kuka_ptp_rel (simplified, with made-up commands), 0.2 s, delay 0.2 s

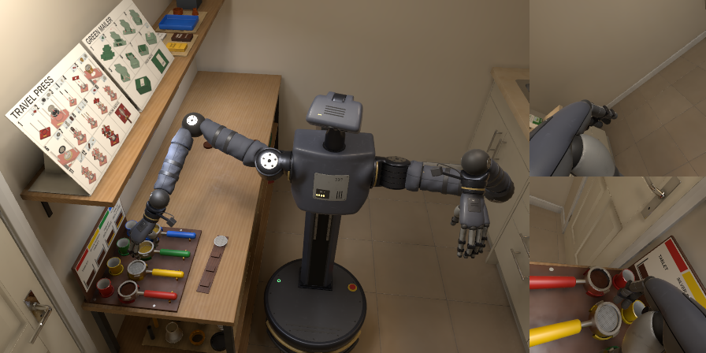R joints 54 117 -86 105 66 -31 51, 297 -674 141, -4 -1 -100, 75 -66 -2, 66, tips 15 6 125, 24 87 125, 6 87 125, -10 40 66, -21 39 59. L joints 110 73 -58 113 91 -106 39, 420 351 484, 0 0 -100, -100 0 0, 96, tips 15 12 123, 21 -106 124, 4 -106 125, -13 -107 122, -28 -104 102. Torso joints 695. Base. Camera 1293 -94 1440, -74 -9 -66, -12 99 -1

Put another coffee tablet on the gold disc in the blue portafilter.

R: PTP_REL {A1 3.58, A2 0.21, A3 -2.45, A4 1.30, A5 -1.75, A6 -1.09, A7 0.73}
R: GRIP(66.4)
L: PTP_REL {A1 0.05, A2 -0.13, A3 -0.01, A4 -0.19, A5 -0.04, A6 -0.07, A7 -0.07}
SET_torso({t1 -0.8})
